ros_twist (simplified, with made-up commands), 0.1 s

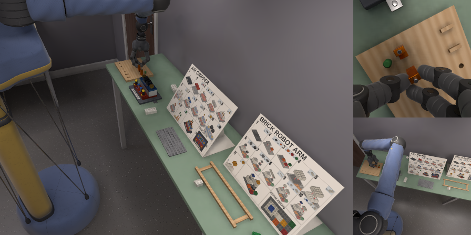R 762 -26 74, -9 4 -99, -67 73 9, 0, tips 0 -14 175, 15 16 178, -15 2 174. Base. Camera -207 -1364 1004, 54 54 -65, 73 -69 4

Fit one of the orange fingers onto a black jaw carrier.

twist: {linear: {x: -0.052, y: -0.105, z: 0.217}, angular: {x: -0.10, y: -0.09, z: 0.01}}
gripper: {position: 0.000}
thumb: {thumb_x: 0.000, thumb_y: 0.000, thumb_z: 0.000}
index: {index_x: 0.000, index_y: 0.000, index_z: 0.000}
middle: {middle_x: 0.000, middle_y: 0.000, middle_z: 0.000}
cmd_vel: {linear: {x: 0.000, y: 0.000}, angular: {z: 0.00}}
